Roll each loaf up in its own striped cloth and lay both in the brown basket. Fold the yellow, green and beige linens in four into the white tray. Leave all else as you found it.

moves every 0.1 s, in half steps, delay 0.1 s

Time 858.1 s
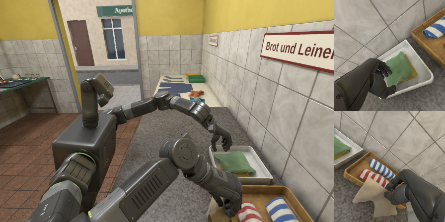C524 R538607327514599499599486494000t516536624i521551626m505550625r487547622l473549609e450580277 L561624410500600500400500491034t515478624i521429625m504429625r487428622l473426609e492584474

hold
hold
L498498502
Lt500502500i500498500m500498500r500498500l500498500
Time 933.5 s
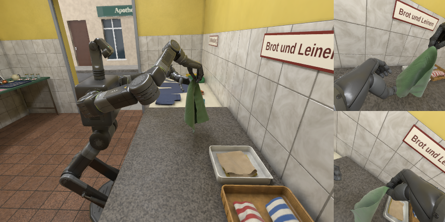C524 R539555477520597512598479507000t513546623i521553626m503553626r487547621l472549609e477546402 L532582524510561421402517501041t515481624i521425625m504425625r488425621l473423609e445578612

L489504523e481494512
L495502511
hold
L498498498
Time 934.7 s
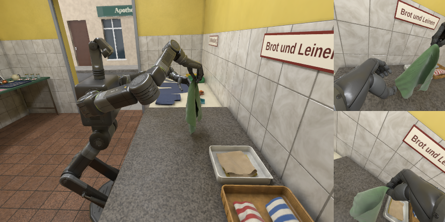C524 R540555477520597512598479507000t513546623i521553626m503553626r487547621l472549609e477545402 L530583528510562422402518501041t515481624i521425625m504425625r488425621l473423609e442578614

hold
hold
hold
hold
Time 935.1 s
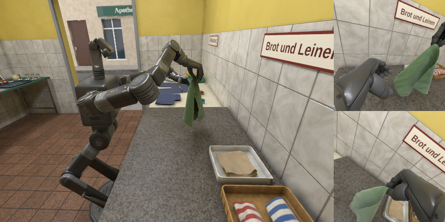C524 R539555477520597512598479507000t513546623i521553626m503553626r487547621l472549609e477545402 L530583528510562422402518501041t515481624i521425625m504425625r488425621l473423609e442578614

hold
hold
hold
hold
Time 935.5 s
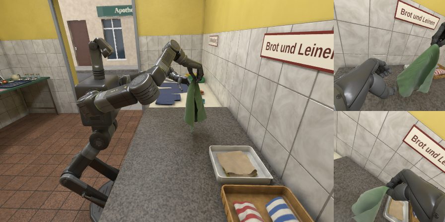C524 R539555477520597512598479507000t513546623i521553626m503553626r487547621l472549609e477545402 L530583528510562422402518501041t515481624i521425625m504425625r488425621l473423609e442578614

hold
hold
hold
hold
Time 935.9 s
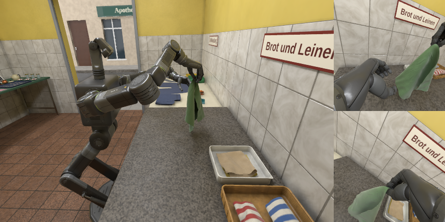C524 R539555477520597512598479507000t513546623i521553626m503553626r487547621l472549609e477545402 L530583528510562422402518501041t515481624i521425625m504425625r488425621l473423609e442578614

hold
hold
hold
hold
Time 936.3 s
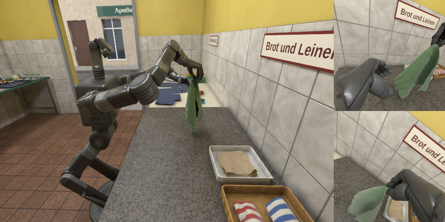C524 R539555477520597512598479507000t513546623i521553626m503553626r487547621l472549609e477545402 L530583528510562422402518501041t515481624i521425625m504425625r488425621l473423609e442578614

hold
hold
hold
hold
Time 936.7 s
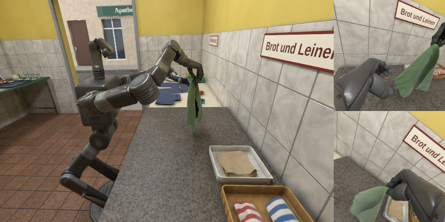C524 R539555477520597512598479507000t513546623i521553626m503553626r487547621l472549609e477545402 L530583528510562422402518501041t515481624i521425625m504425625r488425621l473423609e442578614

hold
hold
hold
hold
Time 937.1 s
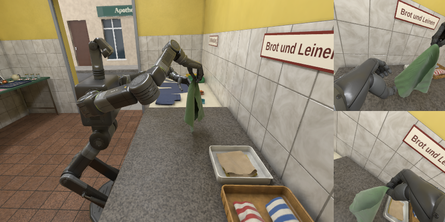C524 R539555477520597512598479507000t513546623i521553626m503553626r487547621l472549609e477545402 L530583528510562422402518501041t515481624i521425625m504425625r488425621l473423609e442578614

hold
hold
hold
hold
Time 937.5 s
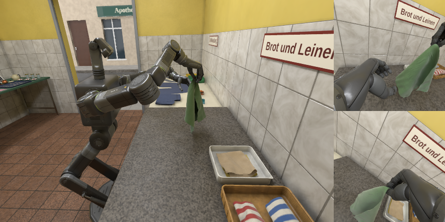C524 R539555477520597512598479507000t513546623i521553626m503553626r487547621l472549609e477545402 L530583528510562422402518501041t515481624i521425625m504425625r488425621l473423609e442578614

hold
hold
hold
hold
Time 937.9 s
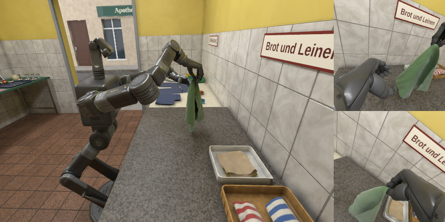C524 R539555477520597512598479507000t513546623i521553626m503553626r487547621l472549609e477545402 L530583528510562422402518501041t515481624i521425625m504425625r488425621l473423609e442578614

hold
hold
hold
hold
